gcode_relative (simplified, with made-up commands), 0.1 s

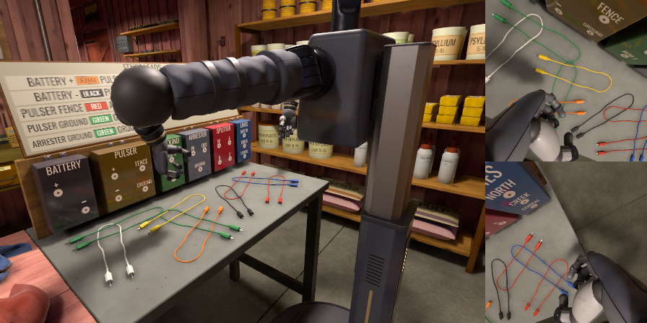R 415 -273 190, -27 83 -48, 28 -41 -87, 16, tips 17 25 106, 17 69 108, 6 44 74, -10 40 66, -21 39 60. L 416 272 189, -28 -83 -48, -28 -41 87, 16, tips 17 -25 106, 17 -69 108, 6 -44 74, -10 -41 66, -21 -39 60. Base. Camera -235 784 471, 61 -73 -31, -77 -63 -2

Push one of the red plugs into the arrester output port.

T1 G91 G1 X0.3 Y0.2 Z0.0 A0.0 B0.0 C0.0 S16.3
T2 G91 G1 X0.0 Y0.0 Z0.0 A0.0 B0.0 C0.0 S16.2
M100 (base) 3.9 0.0 -0.3
